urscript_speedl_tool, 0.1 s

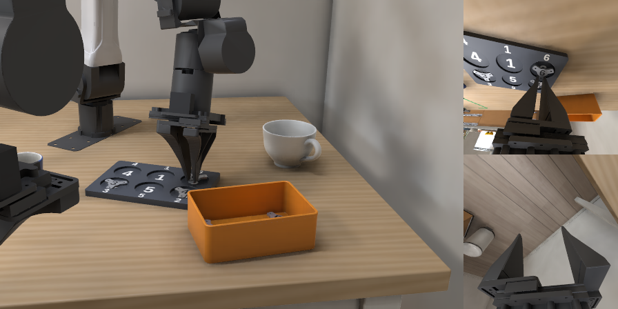R -209 236 350, 2 100 0, 46 -1 89, 75. L -50 340 797, -8 95 -31, 97 0 -24, 8. Camera 363, 1 36 93, 100 -2 0

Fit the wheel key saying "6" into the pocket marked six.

speedl(in_tool([0.000, 0.000, 0.000, 0.00, 0.00, 0.00]), a=5) # right
rq_move(0) # right
speedl(in_tool([0.012, 0.000, 0.022, 0.00, 0.00, 0.00]), a=5) # left
rq_move(255) # left
